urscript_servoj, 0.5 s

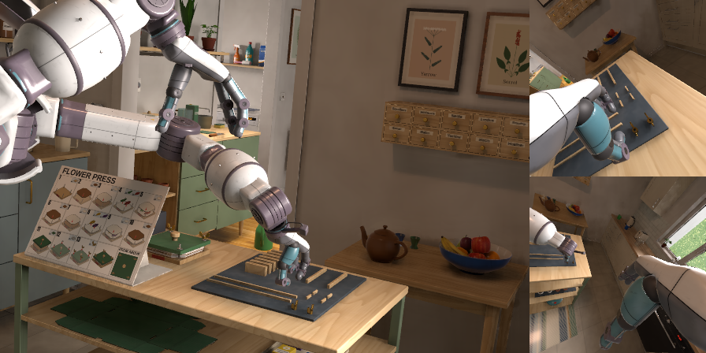R joints 96 105 -40 124 -79 88 -156, 393 -515 532, 1 -1 -100, 100 0 1, 119, tips 21 -14 152, 30 130 154, 6 130 155. L joints 99 1 -102 74 54 -93 118, 763 -161 76, -1 0 -100, -76 -65 1, 29, tips 24 -24 133, 24 -93 135, 9 -55 93. Torso joints 532. Base. Camera 69 -1783 687, 34 92 -18, 94 -33 8
servoj([1.6720, 1.8329, -0.6942, 2.1673, -1.3772, 1.5354, -2.7311]) # right
rq_move(0) # right
set_thumb([0.021, -0.014, 0.152]) # right
set_index([0.030, 0.130, 0.154]) # right
set_middle([0.006, 0.130, 0.155]) # right
servoj([1.7212, 0.0143, -1.7865, 1.2858, 0.9506, -1.6192, 2.0526]) # left
rq_move(192) # left
set_thumb([0.024, -0.024, 0.133]) # left
set_index([0.024, -0.093, 0.135]) # left
set_middle([0.009, -0.055, 0.093]) # left
set_torso([0.532])
set_base([0.000, 0.000, 0.0000])

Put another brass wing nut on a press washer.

servoj([1.6733, 1.8377, -0.6994, 2.1671, -1.3742, 1.5293, -2.7341]) # right
servoj([1.6184, -0.0432, -1.7192, 1.1692, 0.8516, -1.6534, 2.0443]) # left
set_middle([0.009, -0.055, 0.092]) # left
set_base([0.000, 0.000, 0.0001])
